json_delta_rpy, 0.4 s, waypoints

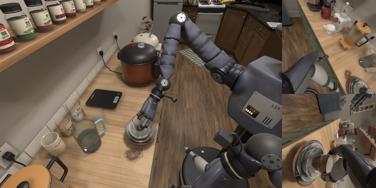R 512 -321 123, 53 -36 -77, 58 81 2, 62, tips 15 8 124, 24 84 125, 6 85 125, -10 42 56, -22 42 51. L 558 -13 263, 8 -74 -67, -80 -45 40, 96, tips 15 12 123, 21 -106 124, 4 -106 125, -13 -107 122, -28 -104 102. Camera 738 80 723, -38 -64 -67, -84 54 -3

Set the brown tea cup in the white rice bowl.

{"right": {"position": {"x": 1.8, "y": 2.1, "z": -37.7}, "rotation": {"roll": 0.5, "pitch": -0.4, "yaw": 0.1}, "grip": 0.49, "thumb": {"thumb_x": 0.8, "thumb_y": 21.0, "thumb_z": -2.1}, "index": {"index_x": -0.9, "index_y": -10.2, "index_z": -0.8}, "middle": {"middle_x": -0.2, "middle_y": -10.7, "middle_z": -1.9}, "ring": {"ring_x": -0.2, "ring_y": 0.2, "ring_z": -0.1}, "little": {"little_x": 0.7, "little_y": -0.8, "little_z": 0.7}}, "left": {"position": {"x": 0.3, "y": 0.0, "z": -0.2}}}
